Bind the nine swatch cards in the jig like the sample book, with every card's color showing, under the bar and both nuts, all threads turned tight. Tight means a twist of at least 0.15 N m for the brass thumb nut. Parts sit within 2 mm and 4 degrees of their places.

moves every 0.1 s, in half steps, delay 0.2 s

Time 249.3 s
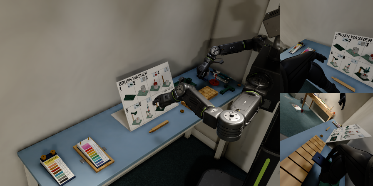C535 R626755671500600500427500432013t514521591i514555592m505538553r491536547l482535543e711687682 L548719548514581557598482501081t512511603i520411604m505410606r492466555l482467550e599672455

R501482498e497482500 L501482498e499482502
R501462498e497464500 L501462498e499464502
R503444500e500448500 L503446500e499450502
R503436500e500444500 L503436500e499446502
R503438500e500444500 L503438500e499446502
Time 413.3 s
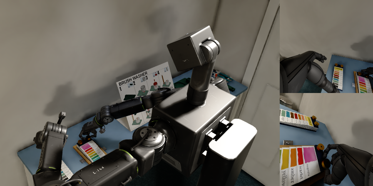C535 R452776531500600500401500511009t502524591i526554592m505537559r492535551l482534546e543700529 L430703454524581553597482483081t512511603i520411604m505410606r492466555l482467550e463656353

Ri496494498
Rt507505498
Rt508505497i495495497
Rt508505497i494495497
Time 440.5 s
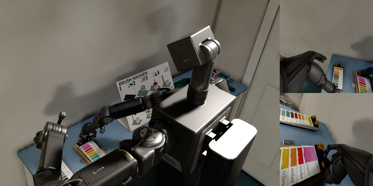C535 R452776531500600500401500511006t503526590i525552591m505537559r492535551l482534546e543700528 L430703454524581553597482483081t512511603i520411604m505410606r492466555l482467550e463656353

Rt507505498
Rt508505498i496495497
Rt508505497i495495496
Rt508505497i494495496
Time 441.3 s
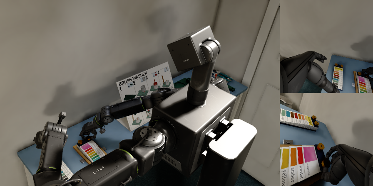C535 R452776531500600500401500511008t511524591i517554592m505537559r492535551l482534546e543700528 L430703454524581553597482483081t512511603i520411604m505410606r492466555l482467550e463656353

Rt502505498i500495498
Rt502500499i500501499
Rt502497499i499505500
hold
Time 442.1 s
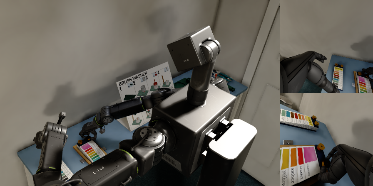C535 R452776531500600500401500511015t516520590i514558592m505537559r492535551l482534546e543700528 L430703454524581553597482483081t512511603i520411604m505410606r492466555l482467550e463656353

Rt499499500m500500502r500500501l500500501
Ri499501500m500499503r500500502
Rl500500501
Rt500505500i501496501m500500502r500498504l501499503
Ri501495500
Ri501495500
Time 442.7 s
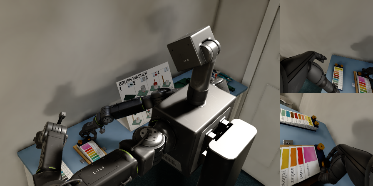C535 R452776531500600500401500511016t515520591i514559592m505536562r492535553l482534547e543700528 L430703454525581553597482483081t512511603i520411604m505410606r492466555l482467550e463656353

Rt499498500i500494500
Rt500500499i500498499
Rt500503498i501496498m500500498r500500498l500500498
Rt500507497i501495497m500500497
Rt500506498r500500497
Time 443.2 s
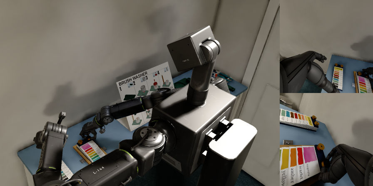C535 R452776531500600500401500511012t514521591i514554593m505537563r492533556l482533550e543700528 L430703454525581553597482483081t512511603i520411604m505410606r492466555l482467550e463656353

Rt501507498i501494498m500500497l501500498
Rm500500497r500500498
Rr500500498l501500498
Rt500506498i501494497m500500497r500500498l500500498
hold
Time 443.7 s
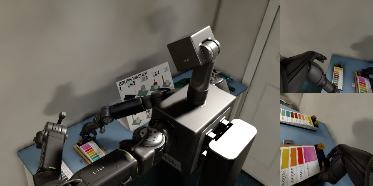C535 R452776531500600500401500511010t515523591i515554592m505537558r492533552l483533547e543700528 L430703454525581553597482483081t512511603i520411604m505410606r492466555l482467550e463656353

Rm500500498r500500498l500500498
Rm500500498r500500498
hold
hold
Rm500501498r499501499l500501499
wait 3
Rr500501499l500501499
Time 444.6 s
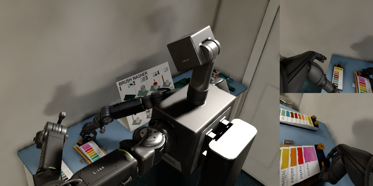C535 R452776531500600500401500511010t515523591i515554592m505538553r491534548l482534543e543700528 L430703454525581553597482483081t512511603i520411604m505410606r492466555l482467550e463656353

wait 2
Rt501504499i501497499m500500501r500499501l500499501
Rt500498500i500504500m500500502r500499502l500499502
Rt500497500i501505500r500499503
Rt496498500i504503500m500500502l501500502
Rt492500500i508500500m500500502r500500502
Rt489502500i509497500r500500502l501500502
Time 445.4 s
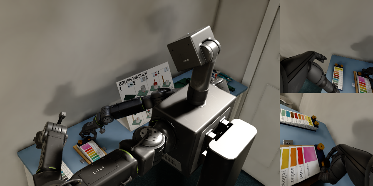C535 R452776531500600500401500511014t515521591i516558592m505538554r492533550l482534544e543700528 L430703454524581553597482483081t512511603i520411604m505410606r492466555l482467550e463656353

Rt491503500i507496500m500500502
Rt497505499i502494499
Rt503508499i498492498r500500501
Rt506509498i495491497
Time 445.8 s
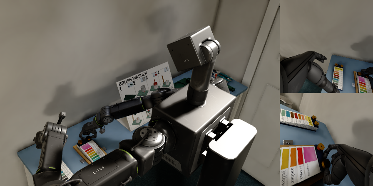C535 R452776531500600500401500511011t503522591i526555592m505538556r492533552l483534546e543700528 L430703454524581553597482483081t512511603i520411604m505410606r492466555l482467550e463656353

Rt507507499
hold
Rt507506498i496494497m500500501
Rt507506497i495495497r500500501l500499501
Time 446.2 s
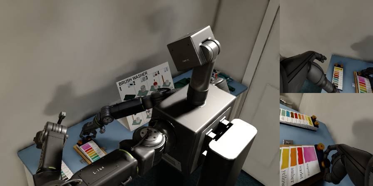C535 R452776531500600500401500511006t506526591i524551592m505538557r492533553l483534547e543700528 L430703454524581553597482483081t512511603i520411604m505410606r492466555l482467550e463656353

Rt508506497
Rt508506497i495494497
Rt508507497i496494497
hold
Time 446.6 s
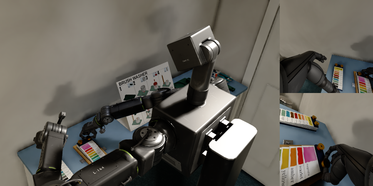C535 R452776531500600500401500511008t509524591i520553592m505538558r492533553l482533548e543700528 L430703454525581553597482483081t512511603i520411604m505410606r492466555l482467550e463656353

Rt505507497
Rt502499499i498500500
Rt502498499i499504500
Rt502497500i499505500
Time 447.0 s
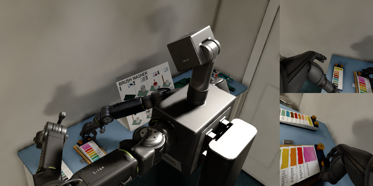C535 R452776531500600500401500511010t514523591i516554592m505538558r492533554l482533548e543700528 L430703454525581553597482483081t512511603i520411604m505410606r492466555l482467550e463656353

Rt499498500i502503500
Rt493499500i506501500
Rt489501500i510498500
Rt488502500i510496500
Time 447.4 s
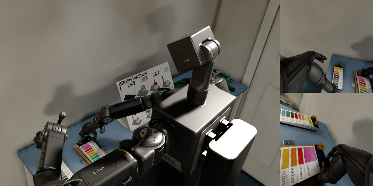C535 R452776531500600500401500511015t515520591i515558592m505538558r492533554l482533548e543700528 L430703454524581553597482483081t512511603i520411604m505410606r492466555l482467550e463656353

Rt494504499i506495499
Rt500507499i499493498
Rt505510498i495491497
Rt507508499i495492498
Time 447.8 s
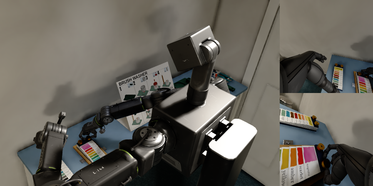C535 R452776531500600500401500511010t503523591i526554592m505538558r492533554l482533548e543700528 L430703454524581553597482483081t512511603i520411604m505410606r492466555l482467550e463656353

hold
Rt507506498
Ri496494497
Rt507506497i495494496
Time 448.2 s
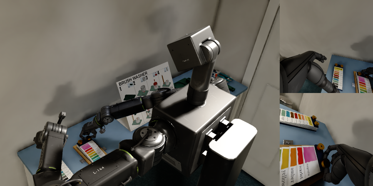C535 R452776531500600500401500511007t506525591i523551592m505538558r492533554l482533548e543700528 L430703454524581553597482483081t512511603i520411604m505410606r492466555l482467550e463656353

Rt508506497i495494496
Rt508507497i495494497
Rt507507497
Rt506507497
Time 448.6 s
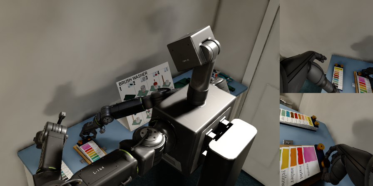C535 R452776531500600500401500511009t510524591i519553592m505538558r492533554l482533548e543700528 L430703454525581553597482483081t512511603i520411604m505410606r492466555l482467550e463656353

Rt503499499i498500499
Rt502499499i499502499
Rt502497499i499504499
Rt500498500i500503500
